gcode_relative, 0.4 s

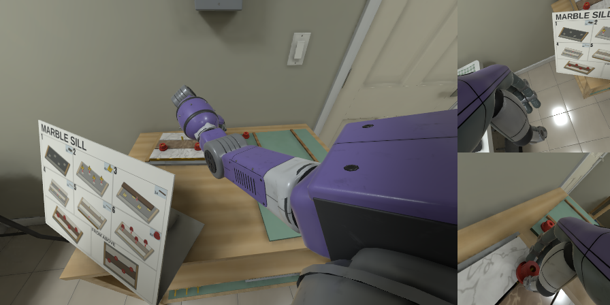R 587 -459 47, 0 0 -100, -43 -90 0, 18, tips 13 30 124, 23 63 125, 6 62 124, -10 43 56. L 558 293 435, -37 20 -91, -79 44 42, 30, tips 15 -24 125, 23 -69 125, 6 -69 125, -10 -40 66. Base. Head -49 41. Camera 155 -63 458, 50 -56 -66, -75 -66 0

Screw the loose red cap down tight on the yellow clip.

T1 G91 G1 X0.1 Y0.1 Z-0.2 A0.6 B0.0 C39.4 S23.8
T1 M100 (thumb) -1.4 -5.3 -0.3
T1 M100 (index) 0.2 4.0 0.1
T1 M100 (middle) 0.0 4.3 0.4
T2 G91 G1 X0.0 Y0.0 Z0.0 A0.0 B0.0 C0.0 S29.7
